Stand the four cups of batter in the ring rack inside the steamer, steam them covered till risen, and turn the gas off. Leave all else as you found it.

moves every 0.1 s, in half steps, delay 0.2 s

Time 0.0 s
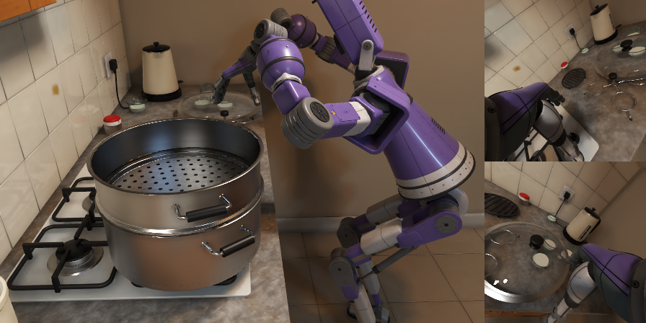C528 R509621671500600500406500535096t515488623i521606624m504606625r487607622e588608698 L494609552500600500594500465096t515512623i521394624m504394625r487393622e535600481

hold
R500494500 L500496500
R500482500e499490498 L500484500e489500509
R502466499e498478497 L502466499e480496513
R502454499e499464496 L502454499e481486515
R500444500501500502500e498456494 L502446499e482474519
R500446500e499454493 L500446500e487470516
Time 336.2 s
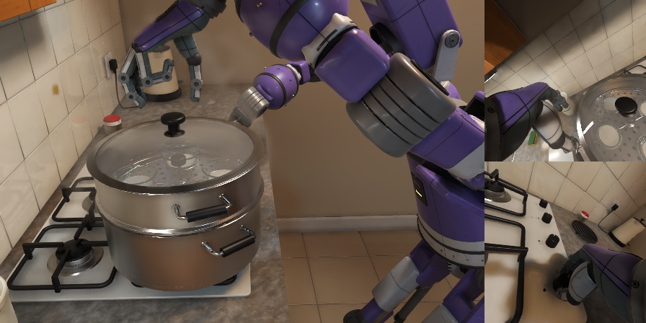C528 R481651539499600500420499560026t516528624i524568625m507569625r490543556e554590577 L470554403500600500599500514064t515493625i524414626m507414625r490460566e544548369

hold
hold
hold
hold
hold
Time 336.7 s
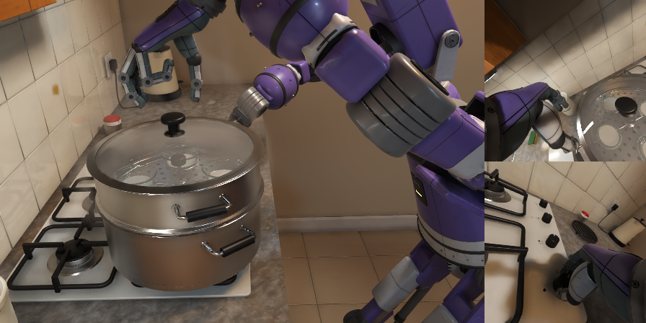C528 R481651539499600500420499560026t516528624i524568625m507569625r490543556e554590577 L470554403500600500599500514064t515493625i524414626m507414625r490460566e544548369

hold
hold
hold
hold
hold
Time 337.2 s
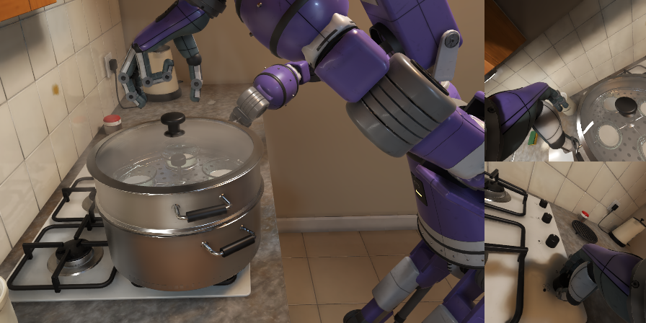C528 R481651539499600500420499560026t516528624i524568625m507569625r490543556e554590577 L470554403500600500599500514064t515493625i524414626m507414625r490460566e544548369

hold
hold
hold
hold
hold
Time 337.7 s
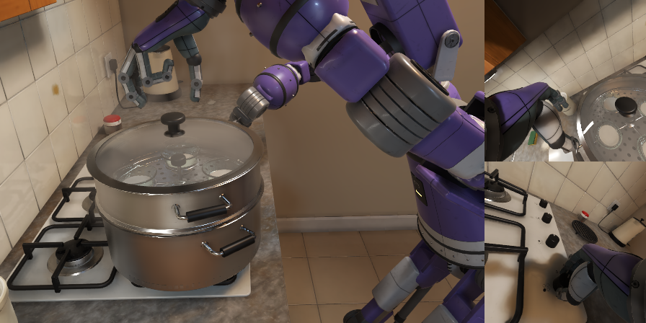C528 R481651539499600500420499560026t516528624i524568625m507569625r490543556e554590577 L470554403500600500599500514064t515493625i524414626m507414625r490460566e544548369

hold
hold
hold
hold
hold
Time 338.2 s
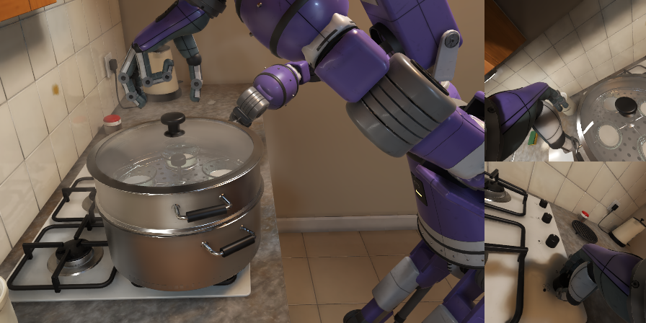C528 R481651539499600500420499560026t516528624i524568625m507569625r490543556e554590577 L470554403500600500599500514064t515493625i524414626m507414625r490460566e544548369

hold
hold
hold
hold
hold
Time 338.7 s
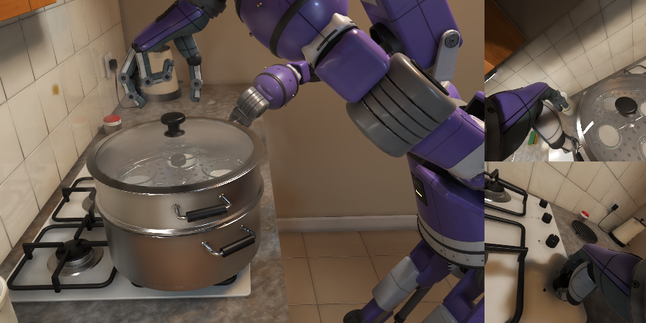C528 R481651539499600500420499560026t516528624i524568625m507569625r490543556e554590577 L470554403500600500599500514064t515493625i524414626m507414625r490460566e544548369

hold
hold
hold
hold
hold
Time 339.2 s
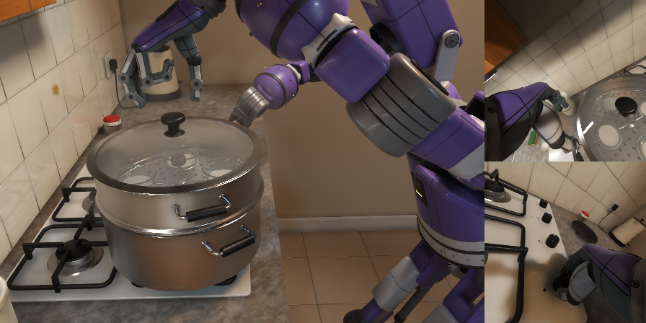C528 R481651539499600500420499560026t516528624i524568625m507569625r490543556e554590577 L470554403500600500599500514064t515493625i524414626m507414625r490460566e544548369

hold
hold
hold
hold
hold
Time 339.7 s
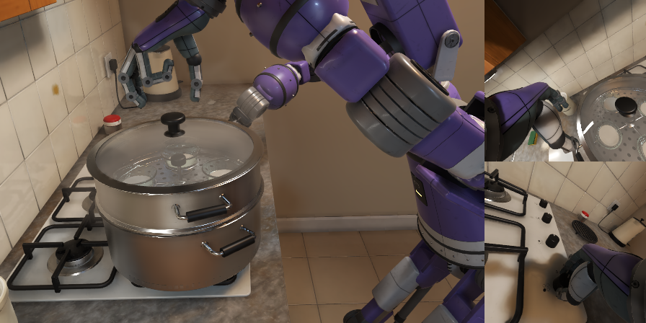C528 R481651539499600500420499560026t516528624i524568625m507569625r490543556e554590577 L470554403500600500599500514064t515493625i524414626m507414625r490460566e544548369

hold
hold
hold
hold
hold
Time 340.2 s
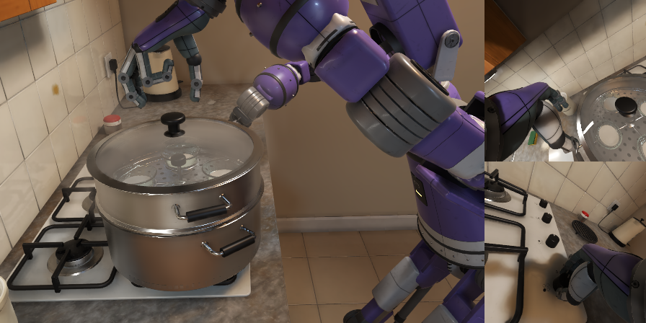C528 R481651539499600500420499560026t516528624i524568625m507569625r490543556e554590577 L470554403500600500599500514064t515493625i524414626m507414625r490460566e544548369

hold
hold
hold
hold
Rt503528489i497486496
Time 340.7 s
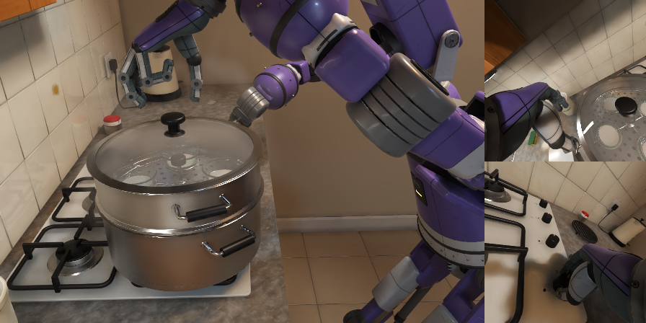C528 R481651539499600500420499560026t516528624i524568625m507569625r490543556e554590577 L470554403500600500599500514064t515493625i524414626m507414625r490460566e544548369

hold
hold
hold
hold
hold
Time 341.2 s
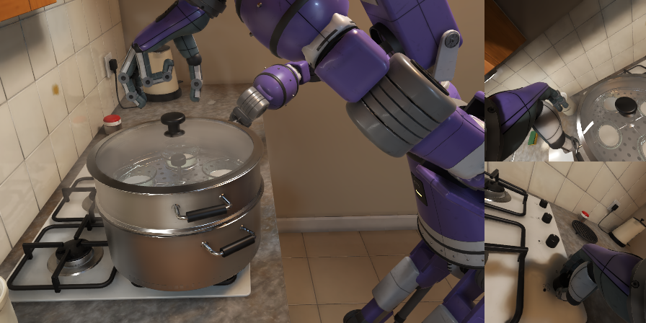C528 R481651539499600500420499560026t516528624i523569625m507570625r490543556e554590577 L470554403500600500599500514064t515493625i524414626m507414625r490460566e544548369

hold
hold
hold
hold
hold
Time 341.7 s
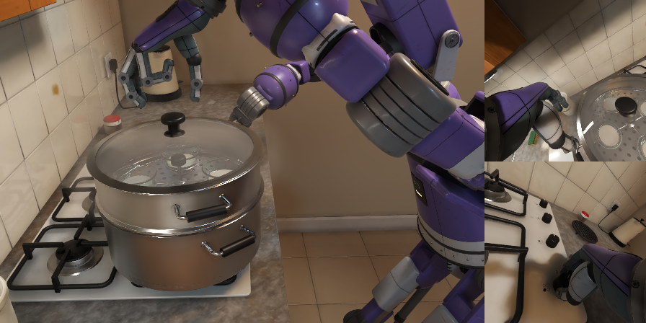C528 R481651539499600500420499560026t516528624i523569625m507570625r490543556e554590577 L470554403500600500599500514064t515493625i524414626m507414625r490460566e544548369

hold
hold
hold
hold
hold
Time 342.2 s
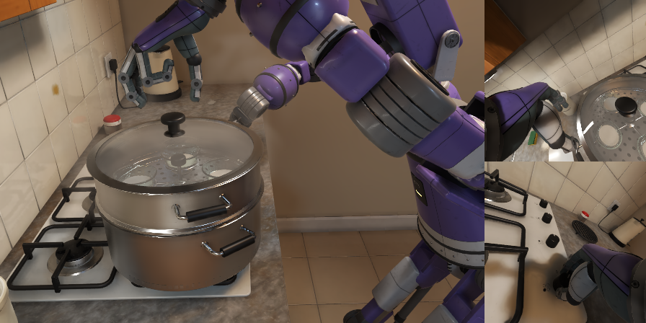C528 R481651539499600500420499560026t516528624i523569625m507570625r490543556e554590577 L470554403500600500599500514064t515493625i524414626m507414625r490460566e544548369

hold
hold
hold
Rt501527490i498485496
hold
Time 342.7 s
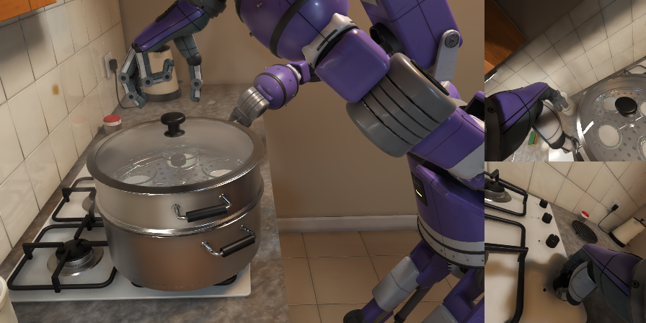C528 R481651539499600500420499560026t516528624i523569625m507570625r490543556e554590577 L470554403500600500599500514064t515493625i524414626m507414625r490460566e544548369

hold
hold
hold
hold
hold
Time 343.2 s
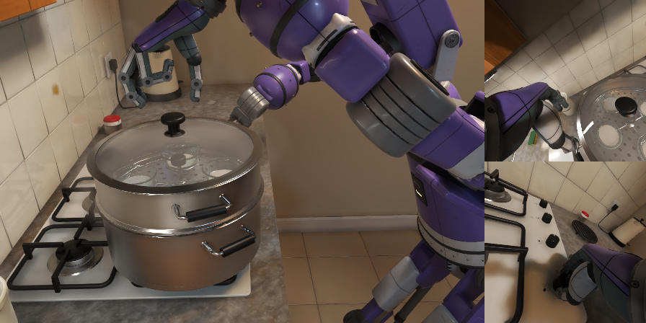C528 R481651539499600500420499560026t516528624i524569625m507570625r490543556e554590577 L470554403500600500599500514064t515493625i524414626m507414625r490460566e544548369

hold
hold
hold
hold
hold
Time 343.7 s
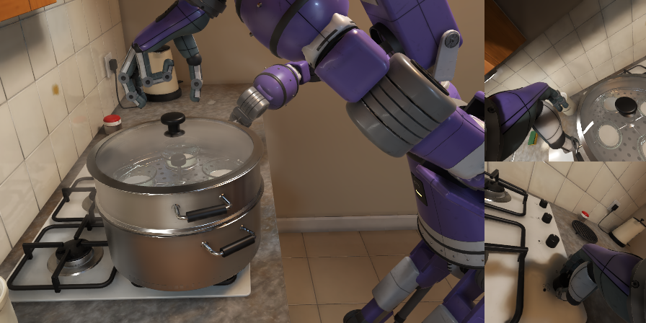C528 R481651539499600500420499560026t516528624i524569625m507570625r490543556e554590577 L470554403500600500599500514064t515493625i524414626m507414625r490460566e544548369

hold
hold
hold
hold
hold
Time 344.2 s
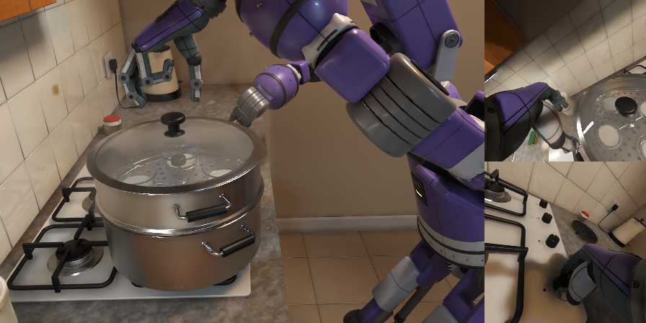C528 R481651539499600500420499560026t516528624i524569625m507570625r490543556e554590577 L470554403500600500599500514064t515493625i524414626m507414625r490460566e544548369

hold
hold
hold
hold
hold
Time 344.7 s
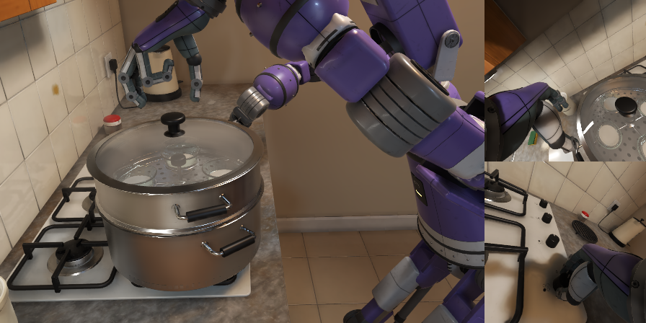C528 R481651539499600500420499560026t516528624i524569625m507570625r490543556e554590577 L470554403500600500599500514064t515493625i524414626m507414625r490460566e544548369

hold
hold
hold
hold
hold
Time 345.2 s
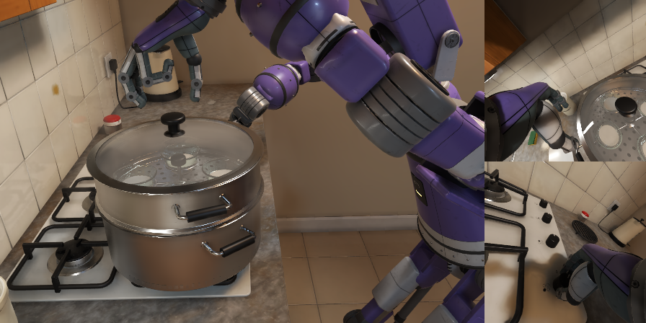C528 R481651539499600500420499560026t516528624i524569625m507570625r490543556e554590577 L470554403500600500599500514064t515493625i524414626m507414625r490460566e544548369

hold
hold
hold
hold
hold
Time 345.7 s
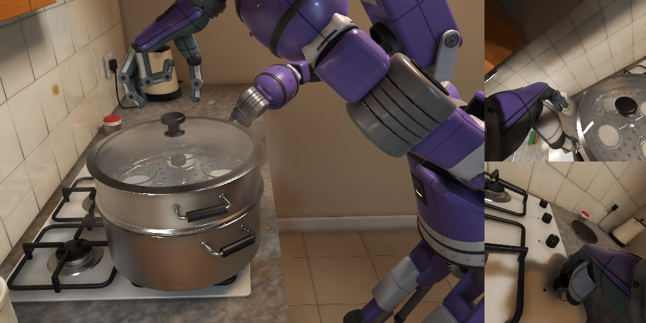C528 R481651539499600500420499560026t516528624i524569625m507570625r490543556e554590577 L470554403500600500599500514064t515493625i524414626m507414625r490460566e544548369

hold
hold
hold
Rt500527490i498486496m499489497
hold
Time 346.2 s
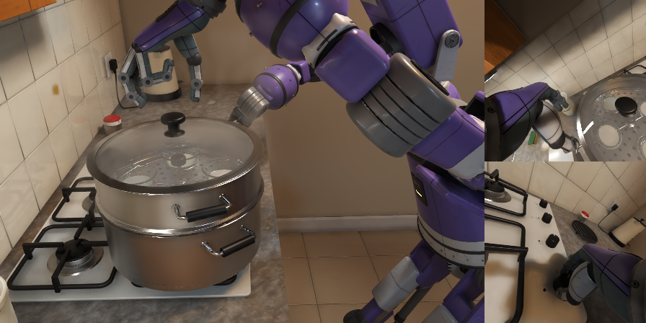C528 R481651539499600500420499560026t516528624i524569625m507570625r490543556e554590577 L470554403500600500599500514064t515493625i524414626m507414625r490460566e544548369

hold
hold
hold
hold
hold
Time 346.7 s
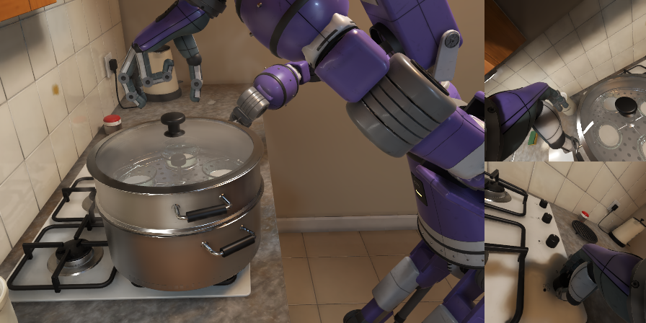C528 R481651539499600500420499560026t515528624i524569625m506570625r490543556e554590577 L470554403500600500599500514064t515493625i524414626m507414625r490460566e544548369

hold
hold
hold
hold
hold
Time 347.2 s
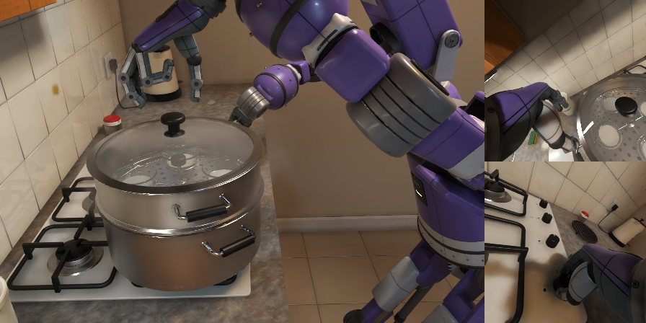C528 R481651539499600500420499560026t515528624i524569625m506570625r490543556e554590577 L470554403500600500599500514064t515493625i524414626m507414625r490460566e544548369

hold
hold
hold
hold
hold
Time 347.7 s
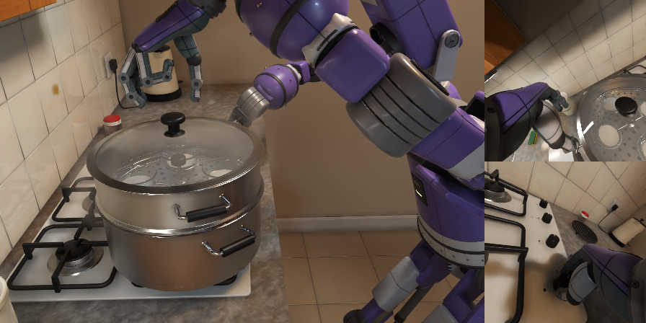C528 R481651539499600500420499560026t515528624i524569625m506570625r490543556e554590577 L470554403500600500599500514064t515493625i524414626m507414625r490460566e544548369

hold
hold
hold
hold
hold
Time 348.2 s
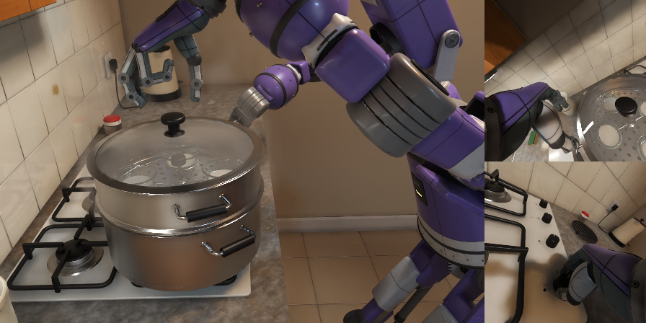C528 R481651539499600500420499560026t515528624i524569625m506570625r490543556e554590577 L470554403500600500599500514064t515493625i524414626m507414625r490460566e544548369

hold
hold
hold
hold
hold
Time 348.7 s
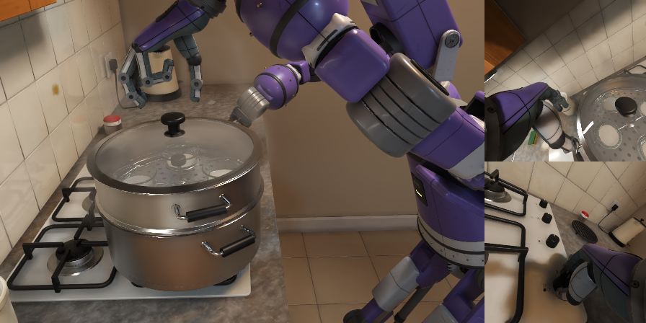C528 R481651539499600500420499560026t515528624i524569625m506570625r490543556e554590577 L470554403500600500599500514064t515493625i524414626m507414625r490460566e544548369

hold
Rt499527490m500488496
hold
hold
hold
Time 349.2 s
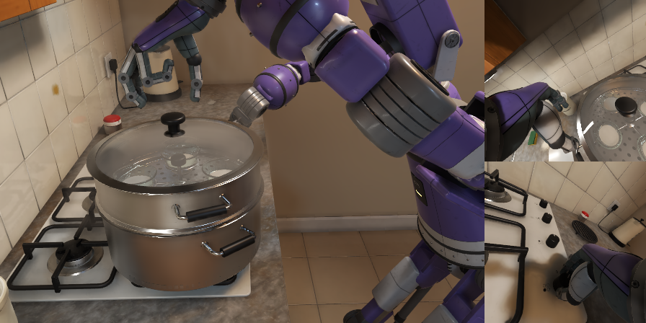C528 R481651539499600500420499560026t515528624i524569625m506570625r490543556e554590577 L470554403500600500599500514064t515493625i524414626m507414625r490460566e544548369

hold
hold
hold
hold
hold
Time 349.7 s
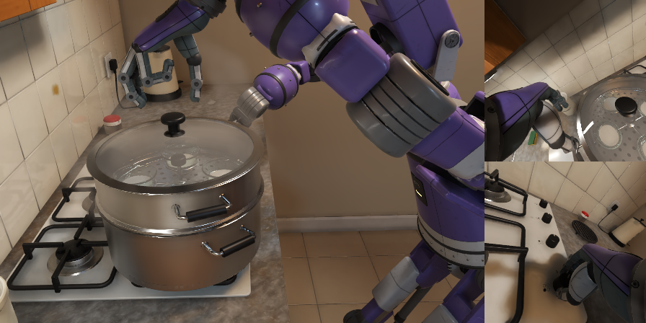C528 R481651539499600500420499560026t515528624i524569625m506570625r490543556e554590577 L470554403500600500599500514064t515493625i524414626m507414625r490460566e544548369

hold
hold
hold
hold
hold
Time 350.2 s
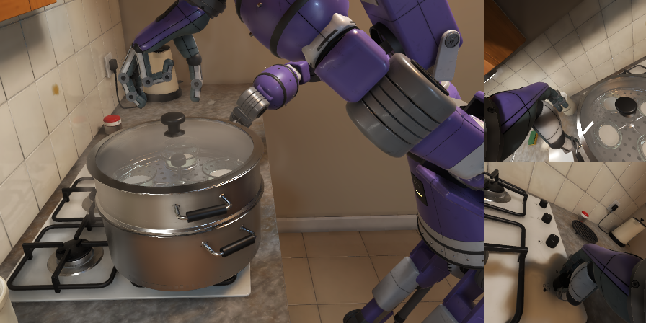C528 R481651539499600500420499560026t515528624i524569625m506570625r490543556e554590577 L470554403500600500599500514064t515493625i524414626m507414625r490460566e544548369

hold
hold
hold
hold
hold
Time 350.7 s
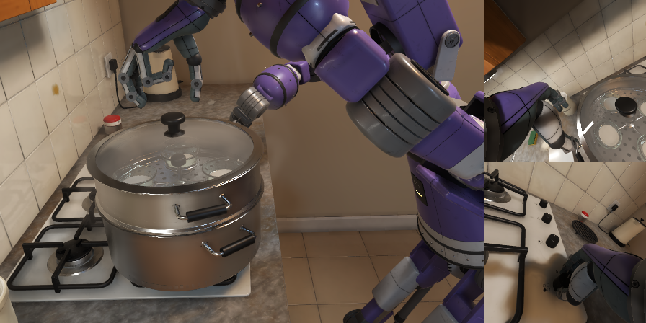C528 R481651539499600500420499560026t515528624i524569625m506570625r490543556e554590577 L470554403500600500599500514064t515493625i524414626m507414625r490460566e544548369

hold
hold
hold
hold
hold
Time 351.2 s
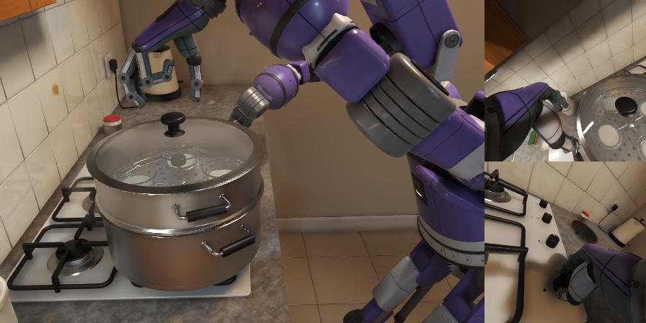C528 R481651539499600500420499560026t515528624i524569625m506570625r490543556e554590577 L470554403500600500599500514064t515493625i524414626m507414625r490460566e544548369

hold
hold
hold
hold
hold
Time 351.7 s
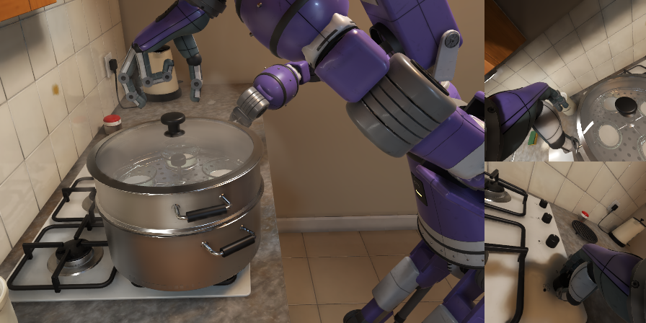C528 R481651539499600500420499560026t515528624i524569625m506570625r490543556e554590577 L470554403500600500599500514064t515493625i524414626m507414625r490460566e544548369

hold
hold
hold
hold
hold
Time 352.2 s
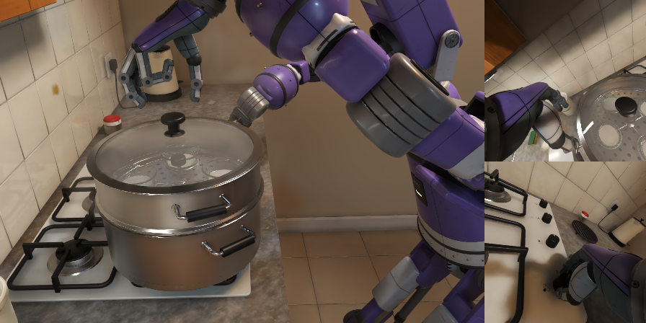C528 R481651539499600500420499560026t515528624i524569625m506570625r490543556e554590577 L470554403500600500599500514064t515493625i524414626m507414625r490460566e544548369

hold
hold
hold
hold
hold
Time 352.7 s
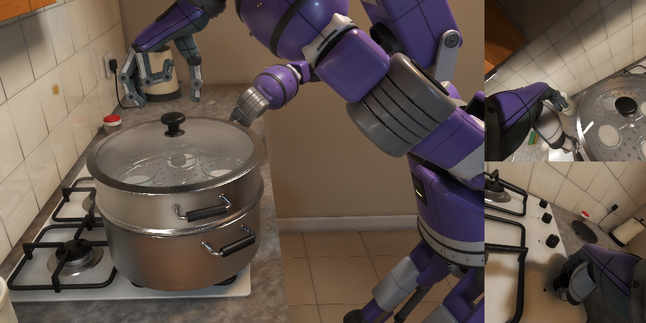C528 R481651539499600500420499560026t515528624i524569625m506570625r490543556e554590577 L470554403500600500599500514064t515493625i524414626m507414625r490460566e544548369

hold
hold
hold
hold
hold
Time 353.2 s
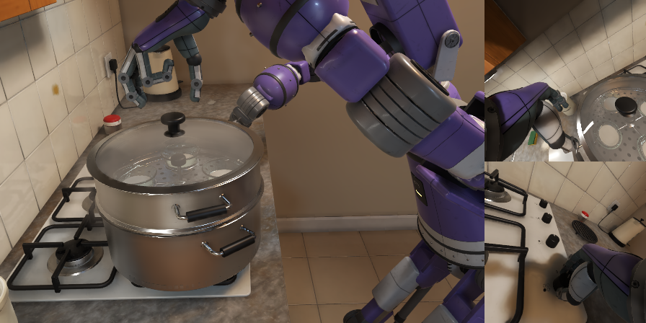C528 R481651539499600500420499560026t515528624i524569625m506570625r490543556e554590577 L470554403500600500599500514064t515493625i524414626m507414625r490460566e544548369

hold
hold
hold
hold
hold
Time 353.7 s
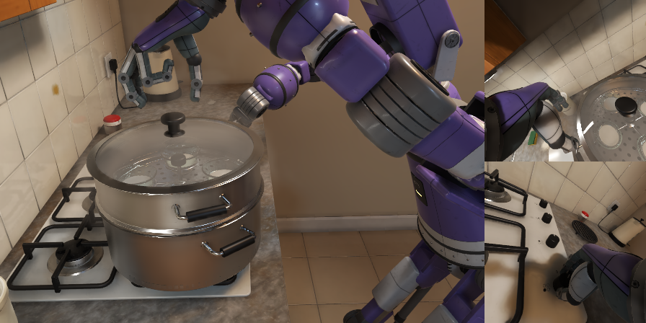C528 R481651539499600500420499560026t515528624i524569625m506570625r490543556e554590577 L470554403500600500599500514064t515493625i524414626m507414625r490460566e544548369

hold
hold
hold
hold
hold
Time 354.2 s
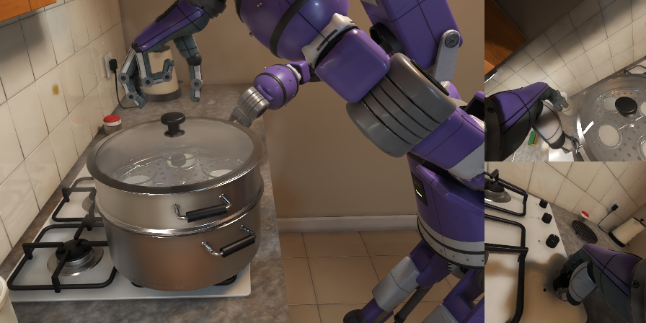C528 R481651539499600500420499560026t515528624i524569625m506570625r490543556e554590577 L470554403500600500599500514064t515493625i524414626m507414625r490460566e544548369

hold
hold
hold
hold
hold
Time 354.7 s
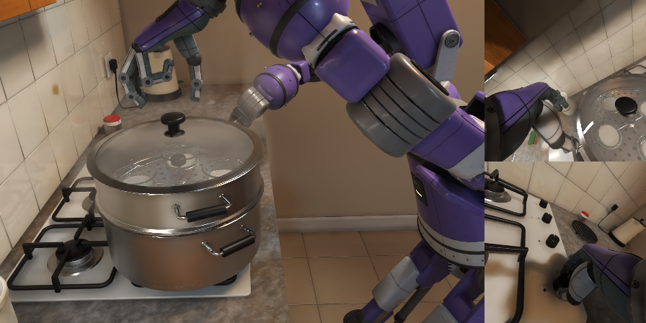C528 R481651539499600500420499560026t515528624i524569625m506570625r490543556e554590577 L470554403500600500599500514064t515493625i524414626m507414625r490460566e544548369

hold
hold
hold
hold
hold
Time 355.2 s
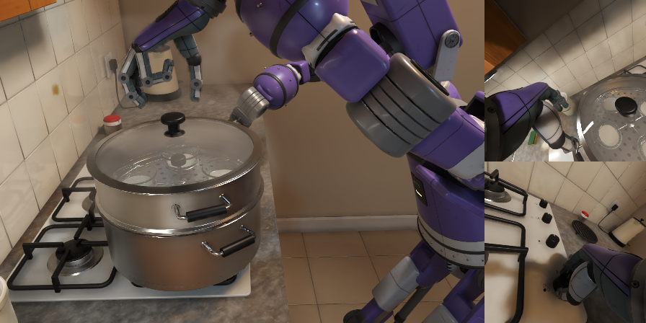C528 R481651539499600500420499560026t515528624i524569625m506570625r490543556e554590577 L470554403500600500599500514064t515493625i524414626m507414625r490460566e544548369

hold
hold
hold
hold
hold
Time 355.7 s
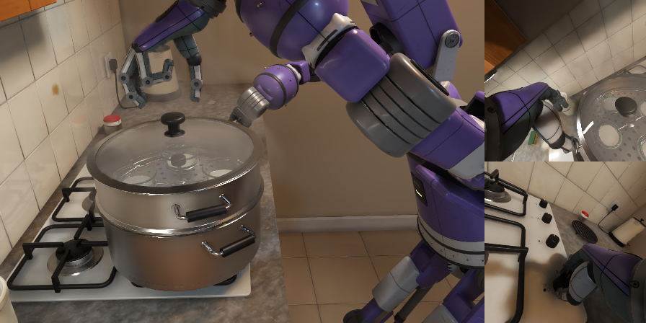C528 R481651539499600500420499560026t515528624i524569625m506570625r490543556e554590577 L470554403500600500599500514064t515493625i524414626m507414625r490460566e544548369

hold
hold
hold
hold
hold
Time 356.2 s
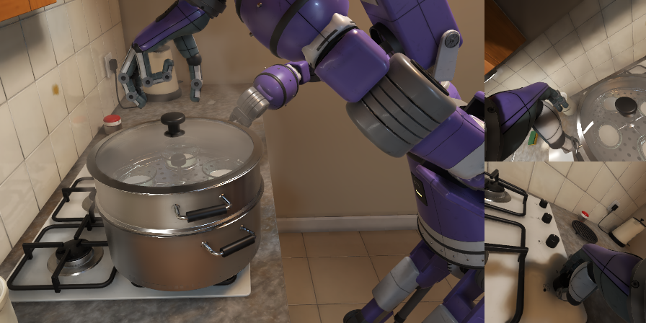C528 R481651539499600500420499560026t515528624i524569625m506570625r490543556e554590577 L470554403500600500599500514064t515493625i524414626m507414625r490460566e544548369

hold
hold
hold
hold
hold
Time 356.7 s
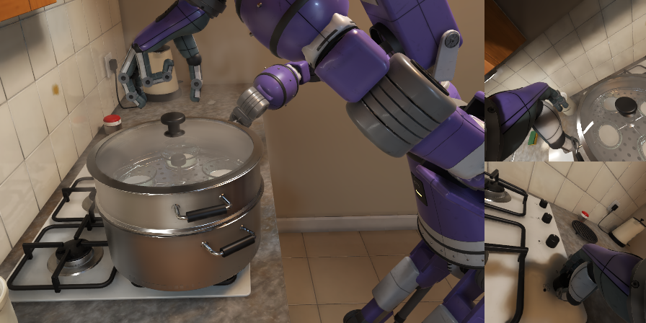C528 R481651539499600500420499560026t515528624i524569625m506570625r490543556e554590577 L470554403500600500599500514064t515493625i524414626m507414625r490460566e544548369

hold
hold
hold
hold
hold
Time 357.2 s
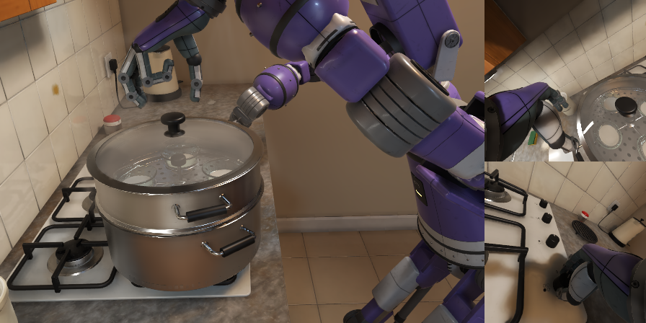C528 R481651539499600500420499560026t515528624i524569625m506570625r490543556e554590577 L470554403500600500599500514064t515493625i524414626m507414625r490460566e544548369

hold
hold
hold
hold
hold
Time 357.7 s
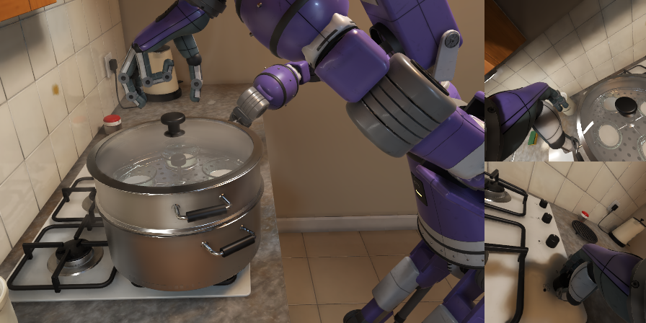C528 R481651539499600500420499560026t515528624i524569625m506570625r490543556e554590577 L470554403500600500599500514064t515493625i524414626m507414625r490460566e544548369

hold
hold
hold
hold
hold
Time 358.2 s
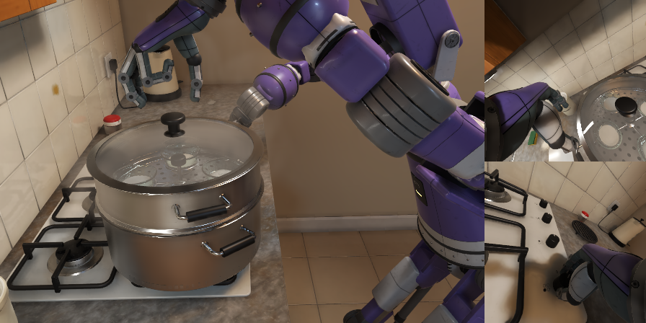C528 R481651539499600500420499560026t515528624i524569625m506570625r490543556e554590577 L470554403500600500599500514064t515493625i524414626m507414625r490460566e544548369

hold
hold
Rt500526491m499487495
hold
hold
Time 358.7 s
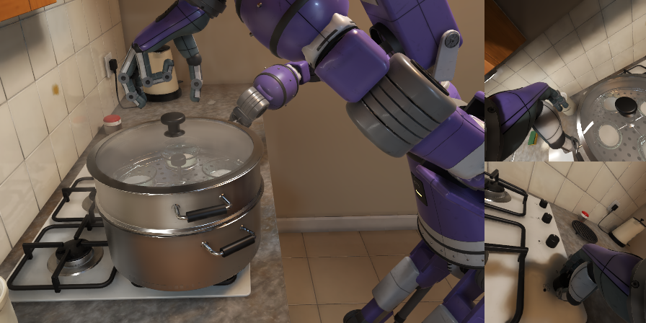C528 R481651539499600500420499560026t515528624i524569625m506570625r490543556e554590577 L470554403500600500599500514064t515493625i524414626m507414625r490460566e544548369

hold
hold
hold
hold
hold
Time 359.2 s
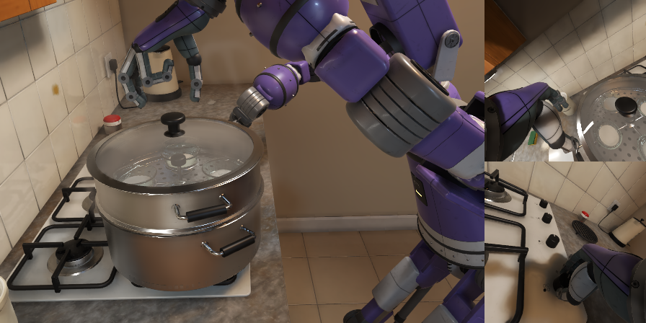C528 R481651539499600500420499560026t515528624i524568625m506569625r490543556e554590577 L470554403500600500599500514064t515493625i524414626m507414625r490460566e544548369

hold
hold
hold
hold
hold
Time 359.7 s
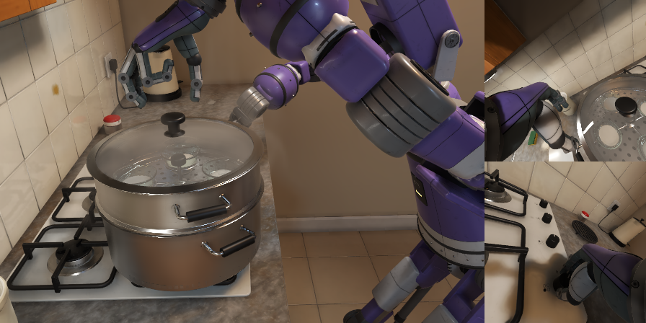C528 R481651539499600500420499560026t515528624i524568625m506569625r490543556e554590577 L470554403500600500599500514064t515493625i524414626m507414625r490460566e544548369

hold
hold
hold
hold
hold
